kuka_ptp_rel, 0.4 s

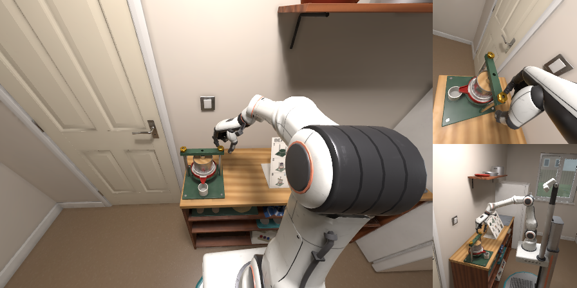R joints 7 5 108 24 59 -92, 596 57 252, 0 0 -100, 68 73 0, 32, tips 22 33 176, 21 111 179, 9 62 105, -14 57 94, -30 55 85. Torso joints 519. Base. Camera 26 151 774, 75 -7 -65, -9 -100 0

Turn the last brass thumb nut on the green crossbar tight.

PTP_REL {A1 -1.80, A2 4.99, A3 -5.95, A4 -0.80, A5 -0.34, A6 2.58}
GRIP(25.9)
SET_index({index_x -0.2, index_y -2.7, index_z -0.7})
